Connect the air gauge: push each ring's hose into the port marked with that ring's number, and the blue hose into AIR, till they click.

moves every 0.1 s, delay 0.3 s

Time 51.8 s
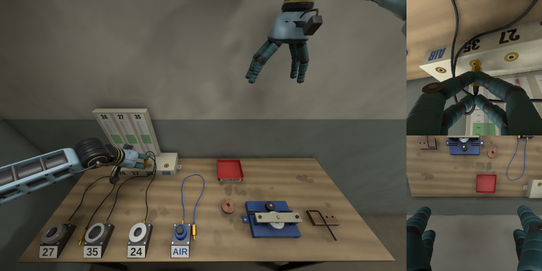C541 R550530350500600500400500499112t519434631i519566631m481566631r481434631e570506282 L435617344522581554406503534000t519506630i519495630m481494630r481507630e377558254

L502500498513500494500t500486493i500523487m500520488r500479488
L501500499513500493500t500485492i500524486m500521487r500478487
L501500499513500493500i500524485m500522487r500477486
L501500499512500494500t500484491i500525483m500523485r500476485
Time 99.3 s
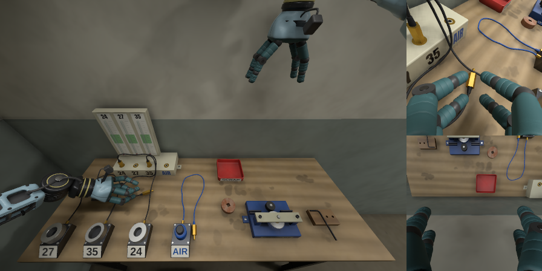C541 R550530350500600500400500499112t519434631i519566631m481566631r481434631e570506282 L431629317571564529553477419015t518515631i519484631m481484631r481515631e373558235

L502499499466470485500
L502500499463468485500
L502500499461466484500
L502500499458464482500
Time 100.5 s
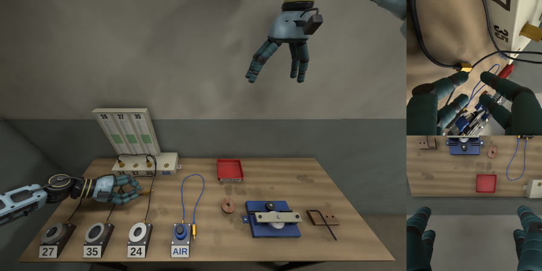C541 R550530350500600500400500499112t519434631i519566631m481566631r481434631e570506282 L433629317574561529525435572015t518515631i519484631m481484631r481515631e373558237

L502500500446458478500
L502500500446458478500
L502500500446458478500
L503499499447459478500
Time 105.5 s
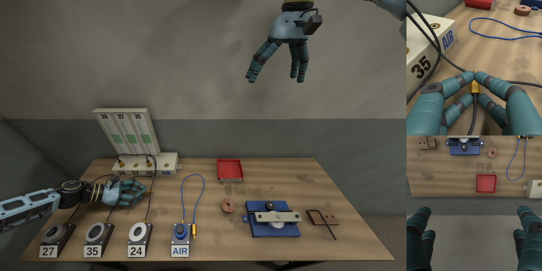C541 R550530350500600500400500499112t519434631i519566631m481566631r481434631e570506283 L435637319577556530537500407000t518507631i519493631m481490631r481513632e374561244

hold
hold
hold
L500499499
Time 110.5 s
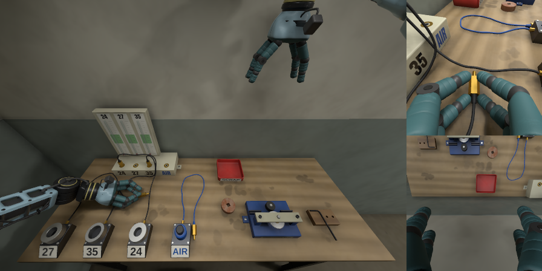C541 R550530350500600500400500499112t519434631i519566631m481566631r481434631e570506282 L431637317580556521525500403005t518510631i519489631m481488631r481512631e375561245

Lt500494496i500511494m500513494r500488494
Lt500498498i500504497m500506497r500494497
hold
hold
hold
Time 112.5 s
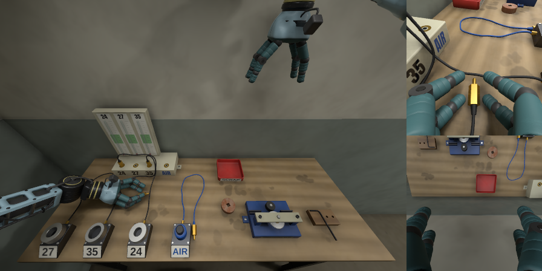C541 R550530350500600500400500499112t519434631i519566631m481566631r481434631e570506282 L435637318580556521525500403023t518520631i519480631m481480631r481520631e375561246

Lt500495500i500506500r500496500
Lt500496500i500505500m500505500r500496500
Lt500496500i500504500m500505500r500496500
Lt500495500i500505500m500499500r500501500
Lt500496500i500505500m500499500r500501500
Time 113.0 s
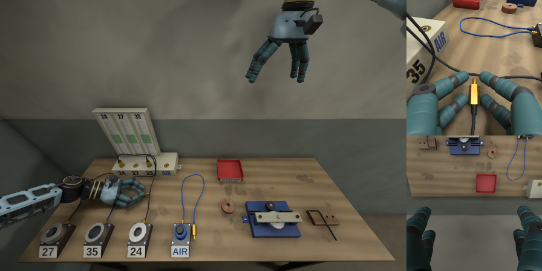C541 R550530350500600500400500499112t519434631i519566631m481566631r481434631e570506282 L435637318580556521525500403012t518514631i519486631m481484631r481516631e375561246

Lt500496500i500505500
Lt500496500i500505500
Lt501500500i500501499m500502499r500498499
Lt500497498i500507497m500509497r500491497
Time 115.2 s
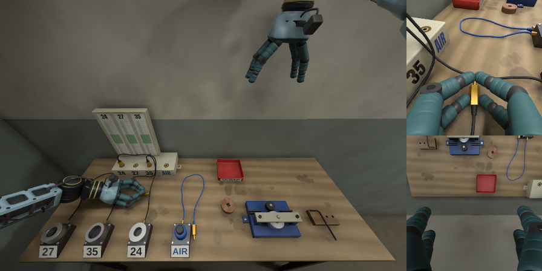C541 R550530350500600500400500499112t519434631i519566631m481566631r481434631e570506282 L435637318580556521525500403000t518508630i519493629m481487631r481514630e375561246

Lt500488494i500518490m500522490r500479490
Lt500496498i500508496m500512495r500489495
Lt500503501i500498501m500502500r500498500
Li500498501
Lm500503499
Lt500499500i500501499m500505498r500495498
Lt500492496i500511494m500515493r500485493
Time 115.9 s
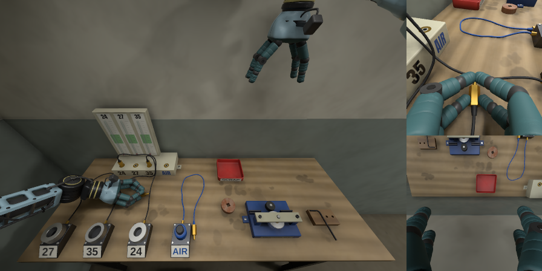C541 R550530350500600500400500499112t519434631i519566631m481566631r481434631e570506282 L435637318580556521525500403000t518507629i519495629m481487630r481513630e375561246

Lt500486493i500520488m500523488r500477488
Lt500488494i500517490m500522489r500479490
Lt500495498i500507496m500512495r500489495
L500501499t500502501i500497501m500502499r500499499
Lt500503501
Lt500502501i500498501r500497500
Lr500497500
Lt500503501i500497501m500501500r500499500
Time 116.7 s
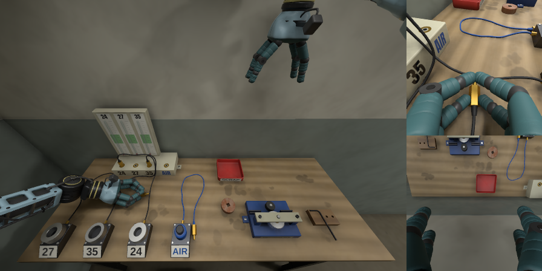C541 R550530350500600500400500499112t519434631i519566631m481566631r481434631e570506282 L435637318580556521525500403000t518508629i519494628m481487630r481514630e375561246

Lt500507501i500491502m500497501r500502500
Lt500510501i500488502m500495501r500504501
Lm500495501r500504501
hold
hold
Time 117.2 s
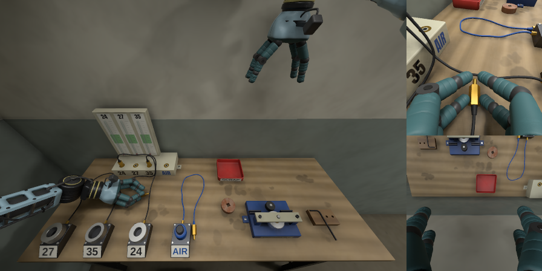C541 R550530350500600500400500499112t519434631i519566631m481566631r481434631e570506282 L435637318580556521525500403013t518515631i519486630m481484631r481516631e375561246

L500500498
Lt500496500i500505500m500505500r500494500
L500501499t500495500
Lt500495500i500505500m500506500r500494500
Lt500495500i500505500m500501500r500499500
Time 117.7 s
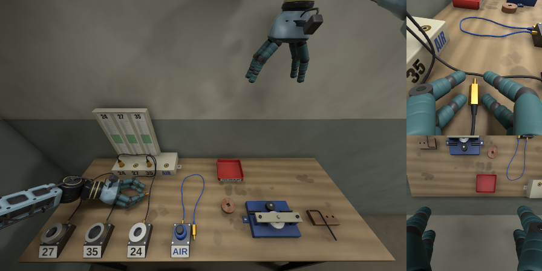C541 R550530350500600500400500499112t519434631i519566631m481566631r481434631e570506282 L435637318580556521525500403023t518520631i519481631m481481631r481519631e375561246

Lt500495500i500505500r500499499
Lt500495500i500505500
Lt500495500i500505500
Lt500495500i500505500
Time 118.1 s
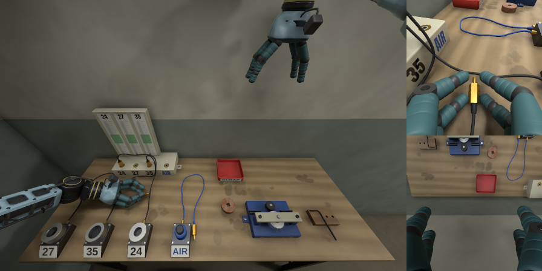C541 R550530350500600500400500499112t519434631i519566631m481566631r481434631e570506282 L434637318580556521525500403011t518514631i519486631m481484632r481516632e375561246

Lt500495500i500505500
Lt500498499i500504498m500506498r500494498
Lt500494496i500511494m500514495r500486495
Lt500499498i500504497m500507498r500494498
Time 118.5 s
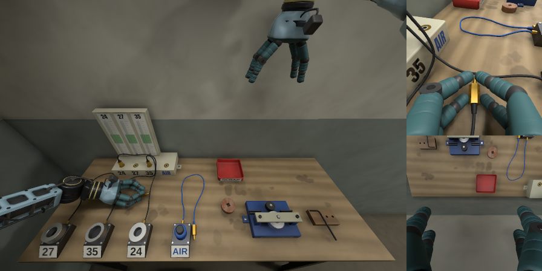C541 R550530350500600500400500499112t519434631i519566631m481566631r481434631e570506282 L434637318580556521525500403000t518508631i519492631m481484632r481516631e375561246

Lm500506498
Li500502499
hold
hold
Lt500499500i500501499m500505498r500495498
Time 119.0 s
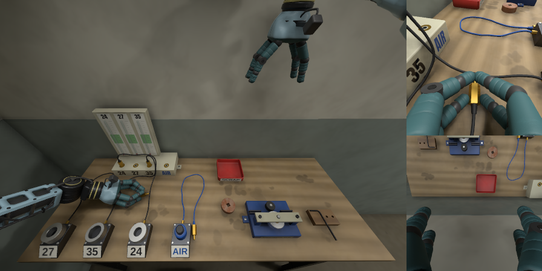C541 R550530350500600500400500499112t519434631i519566631m481566631r481434631e570506282 L434637318580556521525500403000t518507630i519493630m481485631r481515631e375561246

Lt500504500i500496500m500501499r500498499
Lt500510501i500490501m500497500r500502500
Lt500511501i500489501m500496500r500503500
Lr500503500
Lm500497500r500503500
Lm500497500
hold
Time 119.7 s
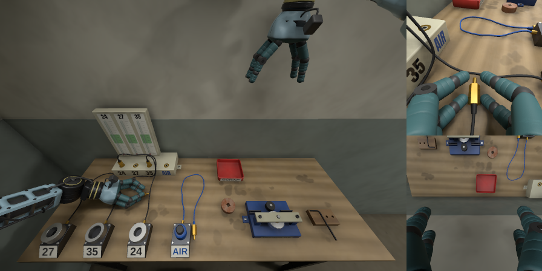C541 R550530350500600500400500499112t519434631i519566631m481566631r481434631e570506282 L434637318580556521525500403018t518518631i519483631m481483631r481517631e375561246

L499499499t500497499i500504499m500502500r500498500
L497498498t500492497i500512496m500511497r500489497
L494498497t500486494i500521491m500520492r500480492
L491498497t500485494i500523489m500524489r500476489
L492499497t500490496i500515492m500522489r500478489
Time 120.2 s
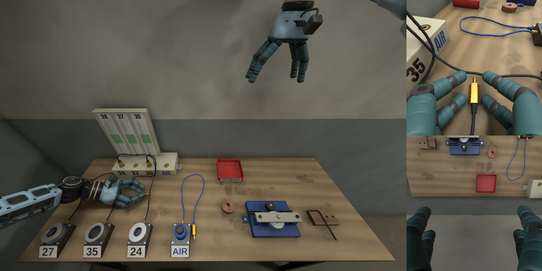C541 R550530350500600500400500499112t519434631i519566631m481566631r481434631e570506282 L434637318580556521525500403014t518515630i519486630m481484630r481516630e375561246

Lt500508504i500488505m500497502r500503502
Li500487505r500504502
Lm500496502r500504502
L500500499i500495502
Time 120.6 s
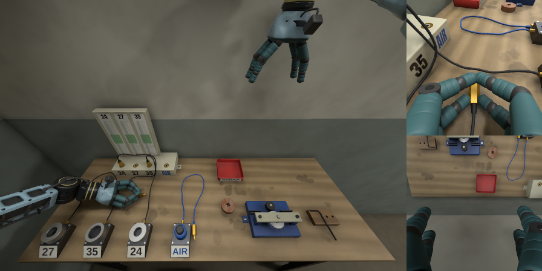C541 R550530350500600500400500499112t519434631i519566631m481566631r481434631e570506282 L431637317580556521525500403000t518509628i519495627m481487630r481513630e374561245

Li500498501
Lm500501500r500499500
hold
L501500499t500495500i500505500m500506499r500493499
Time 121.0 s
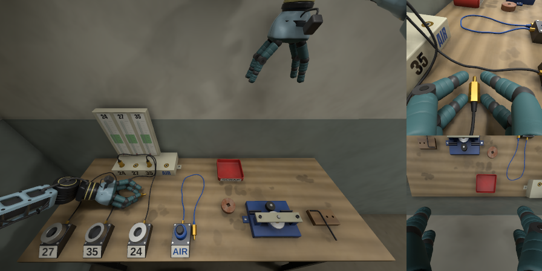C541 R550530350500600500400500499112t519434631i519566631m481566631r481434631e570506282 L431637317580556521525500403015t518516631i519485631m481483632r481517632e375561245

Lm500506499
Lt500495500i500505500m500501499r500498499
Lt500495500i500505500r500499499
Lt500495500i500505500
Lt500495500i500505500
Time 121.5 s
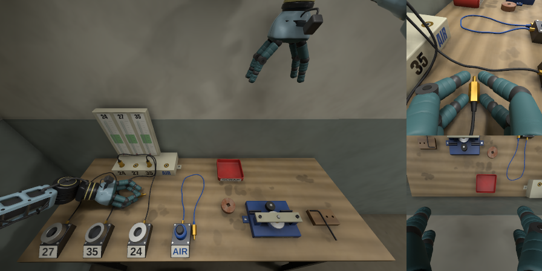C541 R550530350500600500400500499112t519434631i519566631m481566631r481434631e570506282 L431637317580556521525500403006t518511631i519489631m481485632r481515632e374561245

Lt500499499i500501499m500502499r500497499
L501499499t500496497i500507496m500509497r500490496
Lt500491494i500515491m500517493r500482492
Lt500485492i500523487m500525488r500474487
Lt500491496i500514493m500517493r500483493
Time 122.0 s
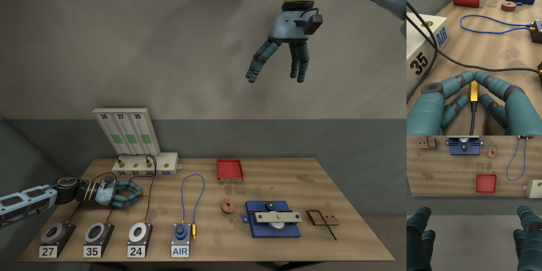C541 R550530350500600500400500499112t519434631i519566631m481566631r481434631e570506282 L431637317580556521525500403000t518507631i519492631m481484631r481515631e374561245

Lt500499500i500504499m500506498r500493498
Lt500501501i500501500m500504499r500496499
Lt500501500i500501499
hold
Lt500499499
Lt500500499i500500499m500504499r500496499
Lt500505500i500495500m500501499r500500499
Lt500511501i500489501m500497500r500504500
Lt500511501i500488501m500496500r500505500
hold
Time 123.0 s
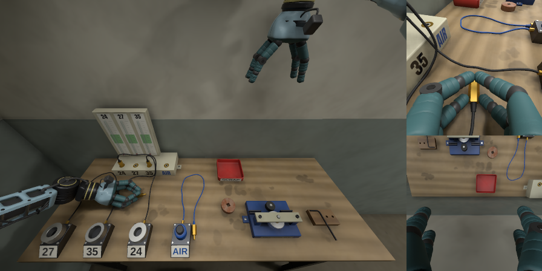C541 R550530350500600500400500499112t519434631i519566631m481566631r481434631e570506282 L431637317580556521525500403000t518507630i519493630m481485631r481514631e374561245

Li500496500
L500499499
L497499498
L494499498
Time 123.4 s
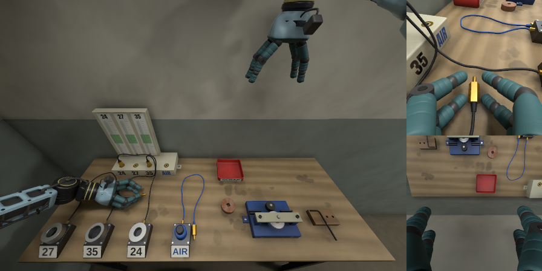C541 R550530350500600500400500499112t519434631i519566631m481566631r481434631e570506282 L431637317580556521525500403021t518519631i519481631m481481631r481519631e375561245

L493499497
L494499497
hold
hold
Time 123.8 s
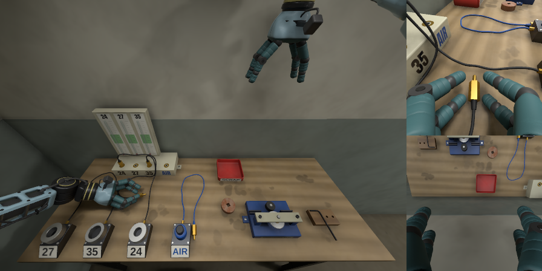C541 R550530350500600500400500499112t519434631i519566631m481566631r481434631e570506282 L430637317580556521525500403022t518519631i519481631m481481631r481519631e374561244

hold
Lt500496501i500504501m500505500r500495500
hold
Lt500495500i500504500m500505500r500495500
Lt500494500i500505500m500505500r500495500
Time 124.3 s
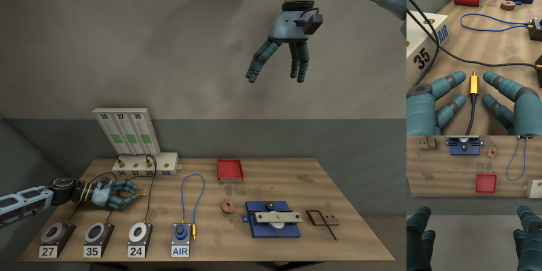C541 R550530350500600500400500499112t519434631i519566631m481566631r481434631e570506282 L428637316580556521525500403022t518519631i519481631m481481631r481519631e374561244

Lt500494500i500506500m500505500r500495500
Lt500494500m500505500r500495500
Lt500494500i500505500m500505500r500495500
Lt500494500i500505500m500501500r500499500
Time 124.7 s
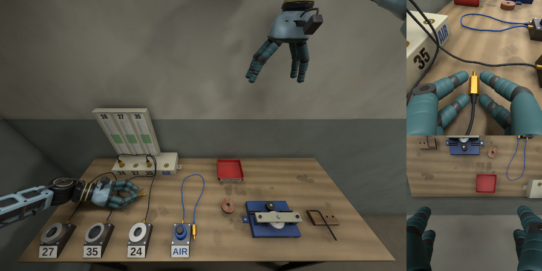C541 R550530350500600500400500499112t519434631i519566631m481566631r481434631e570506282 L428637316580556521525500403010t518512631i519486631m481487631r481513631e374561244

Li500506500
Lt500498499i500503499m500505498r500495498
Lt500497498i500505497m500507497r500492497
Lr500493497
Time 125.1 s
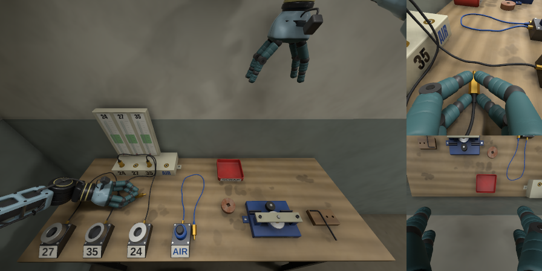C541 R550530350500600500400500499112t519434631i519566631m481566631r481434631e570506282 L428637316580556521525500403000t518506632i519491631m481489632r481511632e374561244

hold
Li500504498
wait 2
Lt500498499i500503499m500506498r500494498
L501500499t500501499i500501499m500504499r500496499
Lt500504500i500499500m500501500r500499500
Lt500504500i500498500r500500499
Lr500499499
hold
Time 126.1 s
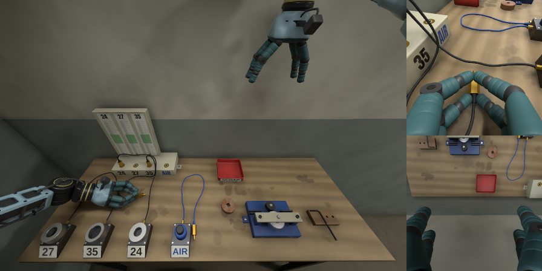C541 R550530350500600500400500499112t519434631i519566631m481566631r481434631e570506282 L428637316580556521525500403000t518506631i519492631m481490631r481510632e374561244

hold
L501500499m500502499
hold
Lr500498499
hold
Lr500497499
Lm500503499
hold
Lt500496500i500505500m500501499r500499500
Lm500501500r500501500
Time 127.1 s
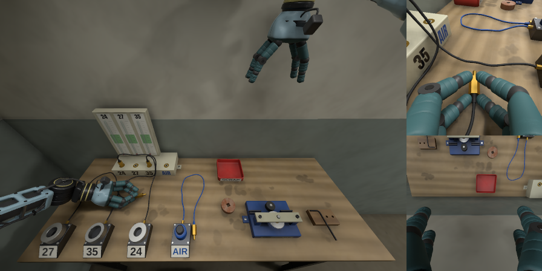C541 R550530350500600500400500499112t519434631i519566631m481566631r481434631e570506282 L428637316580556521525500403003t518509631i519490631m481489631r481511631e374561244

Lt500495500
Lt500498499i500503498m500505498r500495498
Lt500497498i500505497m500507497r500492497
Lt500499498i500504497m500506497r500494498
Li500503498m500505498
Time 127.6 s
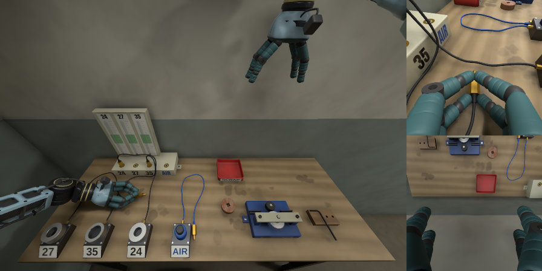C541 R550530350500600500400500499112t519434631i519566631m481566631r481434631e570506282 L428637316580556521525500403000t518506631i519493632m481489631r481512631e374561244

hold
Li500503499
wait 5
L501499499499500503500
L502497500499500505500
L502496500498500507500
L503495500498500507500
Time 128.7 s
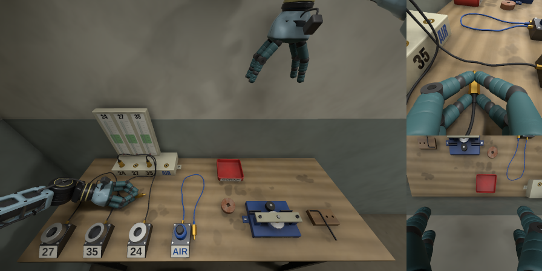C541 R550530350500600500400500499112t519434631i519566631m481566631r481434631e570506282 L428637316580556521525500403000t518507630i519493630m481490631r481510631e374561244

L502496499499500505500t500499500i500502499m500504499r500496499
Lt500501501i500499501m500502500r500498500
Lt500503501i500497501m500501500r500499500
hold
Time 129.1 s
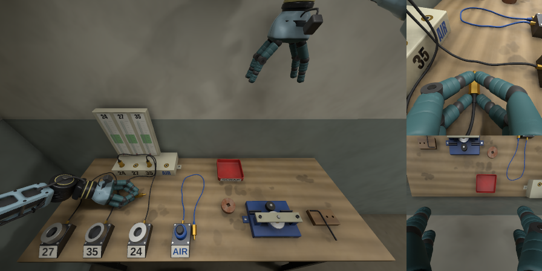C541 R550530350500600500400500499112t519434631i519566631m481566631r481434631e570506282 L429636316575563519525500403000t518507630i519493630m481490631r481510631e374560243

Lt500496500i500504500
Lt500495498i500508497m500508497r500492497
Lt500489495i500517492m500518492r500482492
Lt500490494i500517490m500520490r500481490
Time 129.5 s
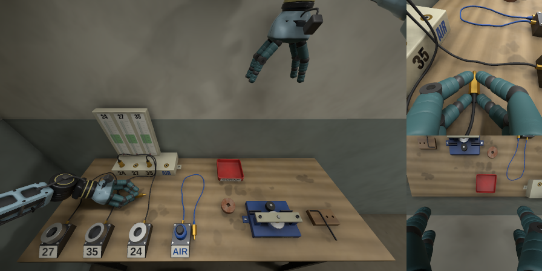C541 R550530350500600500400500499112t519434631i519566631m481566631r481434631e570506282 L429636316575563520525500403001t518509631i519492631m481489631r481511631e374560242

Lt500496498i500507496m500510496r500491496
Lt500491495i500515492m500518491r500483491
Lt500484491i500524485m500527484r500473484
Lt500483491i500525484m500528483r500472483
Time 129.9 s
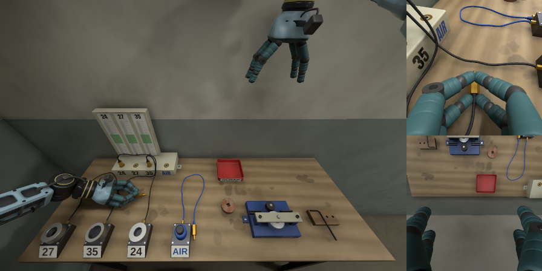C541 R550530350500600500400500499112t519434631i519566631m481566631r481434631e570506282 L429636316575563520525500403000t518506630i519495630m481491631r481509631e374560242

Li500525484
hold
hold
L500497499501502502500
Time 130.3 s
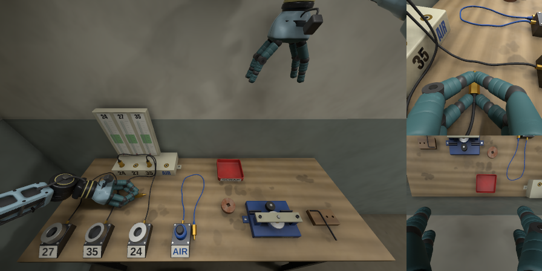C541 R550530350500600500400500499112t519434631i519566631m481566631r481434631e570506282 L429636316575563520525500403000t518505629i519495630m481491631r481509631e374560242

L500494499503504503500
L499489499506508506500
L498484499509511508500
L497481498510513509500
L497480499511514509500
L498484498509512508500
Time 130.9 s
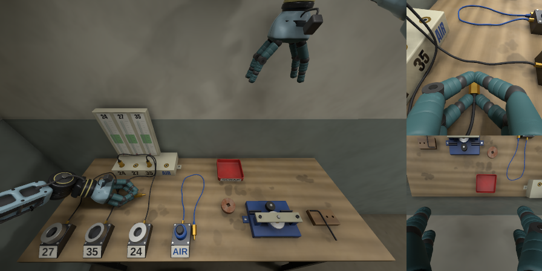C541 R550530350500600500400500499112t519434631i519566631m481566631r481434631e570506282 L428634316573565518519505402000t518505629i519495630m481491631r481509631e374559241

L499488499506508506500
L500493499503504503500
hold
hold
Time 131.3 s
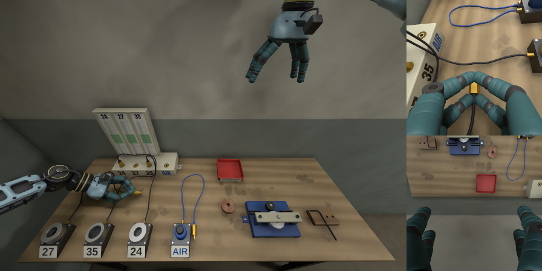C541 R550530350500600500400500499112t519434631i519566631m481566631r481434631e570506282 L427629316569570515504517402000t518505629i519495630m481491631r481509631e374558239

hold
hold
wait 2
L502499498
hold
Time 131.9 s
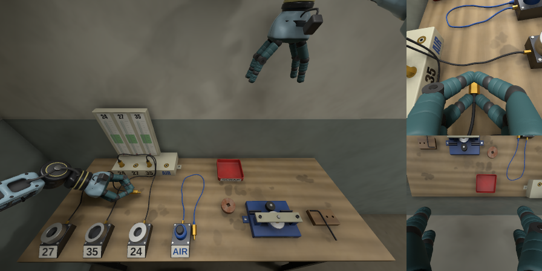C541 R550530350500600500400500499112t519434631i519566631m481566631r481434631e570506282 L427627316568572515501520402000t518505629i519495630m481491631r481509631e374557239

hold
L501499499
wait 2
L501498500502502501500
L501497500503504503500
L500495501505507505500
L500493502507509507500
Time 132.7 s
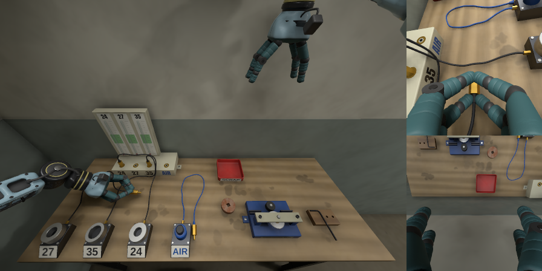C541 R550530350500600500400500499112t519434631i519566631m481566631r481434631e570506282 L427627316568572515501520402000t518505629i519495630m481491631r481509631e374557239

L499491504510512509500
L499490504511514510500
L499489505512516511500
L499489505512516511500
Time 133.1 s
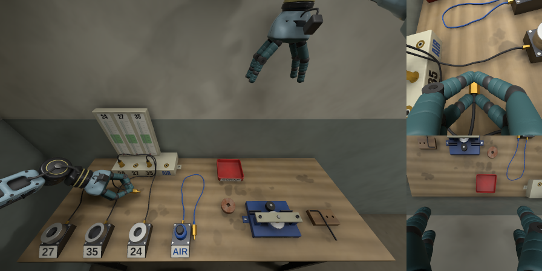C541 R550530350500600500400500499112t519434631i519566631m481566631r481434631e570506282 L427626316565575514491526404000t518505629i519495630m481491631r481509631e374557239

L500488505513516511500
L499488504513516511500
L499489504513516511500
L499489504512516512500
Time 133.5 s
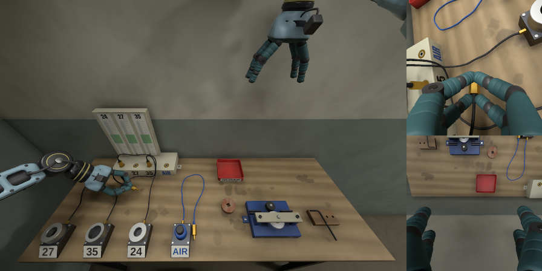C541 R550530350500600500400500499112t519434631i519566631m481566631r481434631e570506282 L426622319556581514467538413000t518505629i519495630m481491631r481509631e374557240

L499489504512516512500
L500489504512516512500
L500489505512516511500
L499490506512516511500
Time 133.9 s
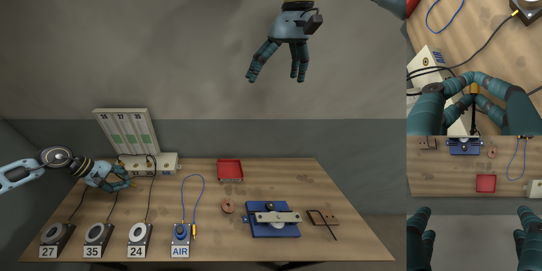C541 R550530350500600500400500499112t519434631i519566631m481566631r481434631e570506282 L425619320549586516449543426000t518505629i519495630m481491631r481509631e374556240

L499491507513516511500
L498493508513516511500
L498495510513516511500
L498496511512516511500
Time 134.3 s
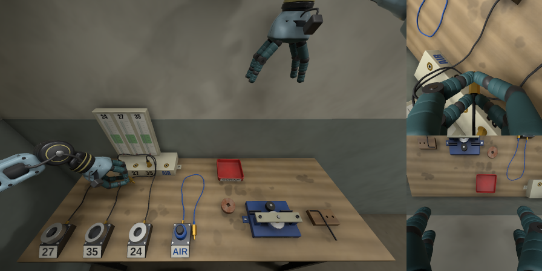C541 R550530350500600500400500499112t519434631i519566631m481566631r481434631e570506282 L424616323539589521428544447000t518505629i519495630m481491631r481509631e374556241

L498496512512516511500
L497496513512515511500
L497496513513515511500
L497496512513516512500
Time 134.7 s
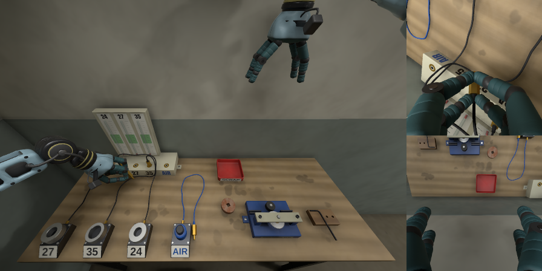C541 R550530350500600500400500499112t519434631i519566631m481566631r481434631e570506282 L423614327532591527414540468000t518505629i519495630m481491631r481509631e374556242

L497497512513516512500
L497497512513516512500
L497497513512516511500
L497497513512516511500
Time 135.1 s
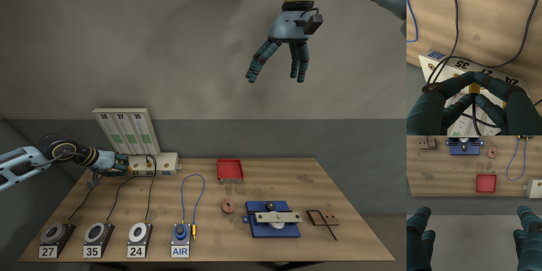C541 R550530350500600500400500499112t519434631i519566631m481566631r481434631e570506282 L421613331527590534406532488000t518505629i519495630m481491631r481509631e374556243

L498499514511516512500
L498502514510516512500
L499505514508515512500e502499513
L500507513506514511500e503498514
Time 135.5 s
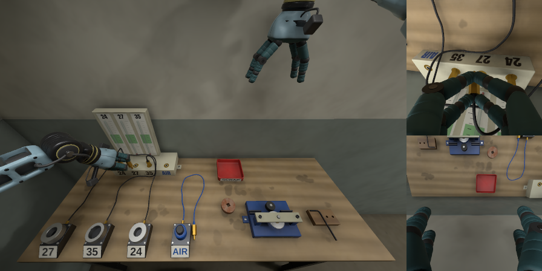C541 R550530350500600500400500499112t519434631i519566631m481566631r481434631e570506282 L420613336522588542403520511000t518505629i519495630m481491631r481509631e374556244

Re498502502 L500506511504510508500
L501505507502507506500
hold
hold
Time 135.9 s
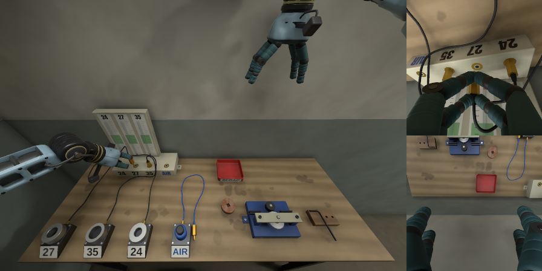C541 R550531350500600500400500499112t519434631i519566631m481566631r481434631e570506282 L419616342518587546405504530000t518505629i519495630m481491631r481509631e375556249

hold
L502499499
hold
hold
L501501499502500500500
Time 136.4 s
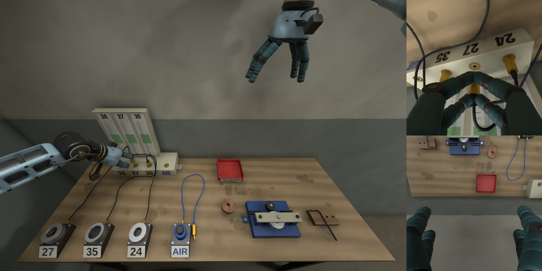C541 R550530350500600500400500499112t519434631i519566631m481566631r481434631e570506282 L419616343517587546406501533000t518505629i519495630m481491631r481509631e375556250

L501504499503500500500
L500509499504500500500
L500512499504500500500
L500512499
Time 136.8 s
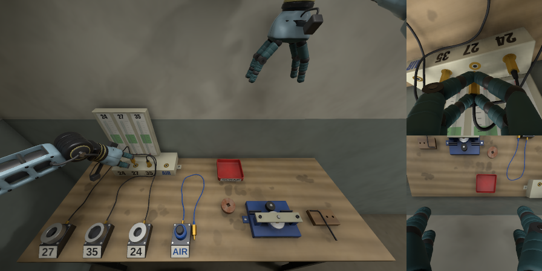C541 R550530350500600500400500499112t519434631i519566631m481566631r481434631e570506282 L419616343517586547406500533000t518505629i519495630m481491631r481509631e375556250

L501510499
L501508499
L501505499e500499503
L501504498500500500500e500498502
